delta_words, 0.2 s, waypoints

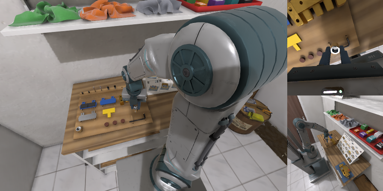R -43 515 374, 0 100 0, 100 0 -9, 24. Base. Head -15 49. Camera 610, 0 75 66, 100 0 0

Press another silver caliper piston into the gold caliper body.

R right 55 up 6 away 16 cw 8 close 23 B500500500 E501500
